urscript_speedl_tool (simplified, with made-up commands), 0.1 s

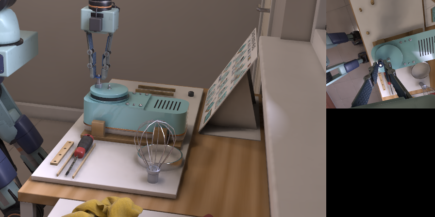R -159 450 1461, 0 100 0, 99 0 -16, 20. Base. Camera 1366, 2 35 93, 100 -6 0

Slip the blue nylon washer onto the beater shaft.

speedl(in_tool([0.000, 0.000, 0.039, 0.00, 0.00, 0.00]), a=5)
rq_move(200)
set_base([0.000, 0.000, 0.00])
